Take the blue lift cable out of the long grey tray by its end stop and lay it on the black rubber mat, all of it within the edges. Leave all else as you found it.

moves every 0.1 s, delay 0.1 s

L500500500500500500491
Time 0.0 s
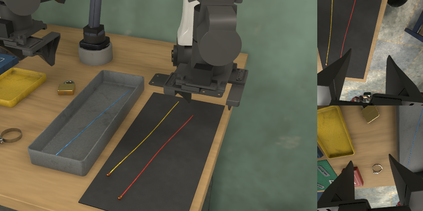C534 R435596434501600499595498468075 L524600397500600500595500468075

R497500501 L493501500498501501500
R492500503 L482502499495501502490
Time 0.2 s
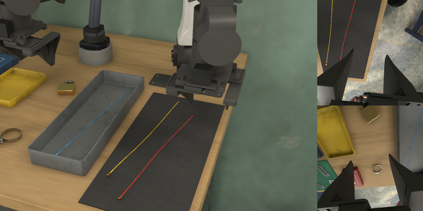C534 R435595434501600499595498468075 L523600397500600500595500468066

R486500505 L468503498493502503500
R480500507 L455505496492502503491
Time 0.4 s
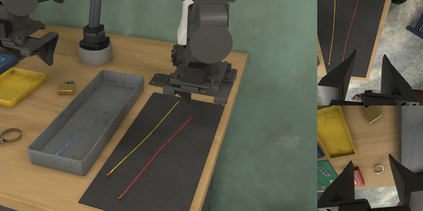C534 R434596434501600499595499468075 L521600397499600497595500467056

R480500507 L447506496492502503500
R483500506 L442506497491502504491
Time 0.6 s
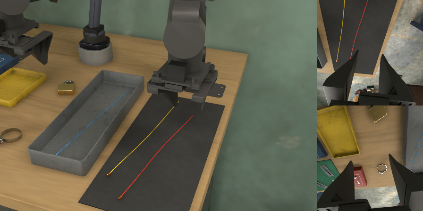C534 R430596435501600499595499468075 L513601396497600492594500466047

R490500504 L441506497492503504500
R495500502 L441506497492503503491
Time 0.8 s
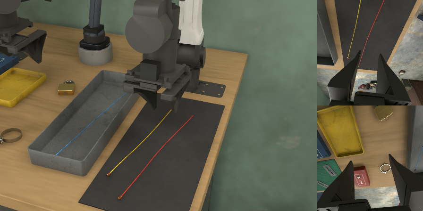C534 R426596437501600499595499468075 L500603395494599485593501464038

L440506497492503503500
L441507497492502503494
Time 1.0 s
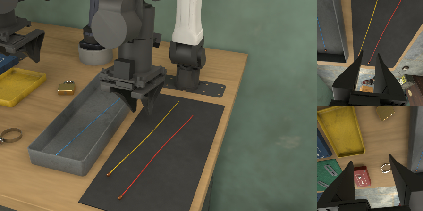C534 R425596437501600499595499468075 L489604394491598480593501462029

L441509497491502503500
L442511497491502503500
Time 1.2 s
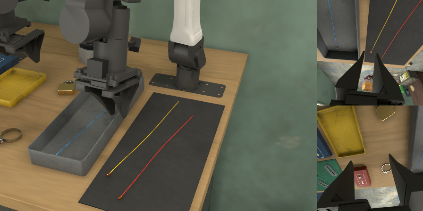C534 R425596437501600499595499468075 L478605393489596475592501461023

L445512497492502503500
L451511497493502503500
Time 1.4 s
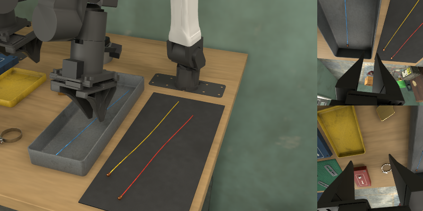C534 R425596437501600499595499468075 L469607393487595471592500460023

L460510497495502502500
L471508498497501501500
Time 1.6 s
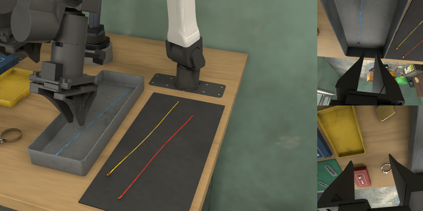C534 R425596437501600499595499468075 L458609392484593466591500458023

L481506499
hold
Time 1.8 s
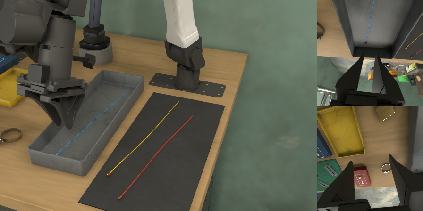C534 R425596437501600499595499468075 L453611392484592465591500458023

hold
hold
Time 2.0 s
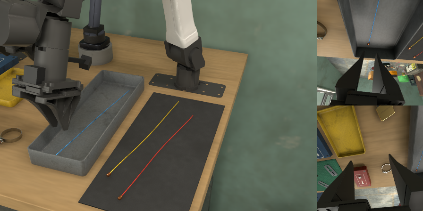C534 R425596437501600499595499468075 L452611392484592465591500457023

L497505496
L495511493
